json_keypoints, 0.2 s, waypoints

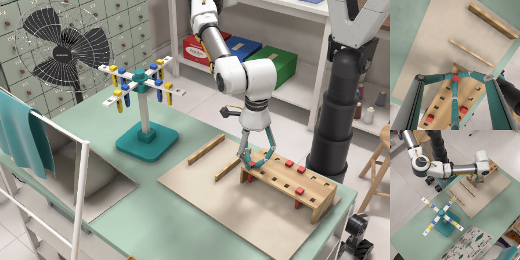R 522 28 89, 0 -1 -100, -100 -9 0, 15, tips 0 -11 199, 14 8 199, -13 7 199. Base. Camera 1234 598 907, -52 -60 -61, -74 67 -2
{"arm": {"points": [521.6, 28.8, 208.6, 539.0, 29.7, 88.6, 504.3, 26.5, 88.6], "thumb": [0.0, -11.1, 198.8], "index": [13.5, 7.6, 199.1], "middle": [-12.9, 7.3, 198.9]}, "base": [0.0, 0.0, 0.000]}

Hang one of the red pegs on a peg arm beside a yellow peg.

{"arm": {"points": [521.1, 28.9, 248.7, 531.1, 29.1, 128.7, 511.2, 27.2, 128.7], "thumb": [0.0, -4.1, 196.8], "index": [2.7, 1.5, 194.9], "middle": [-2.7, 2.5, 195.0]}, "base": [0.1, -0.1, 0.000]}
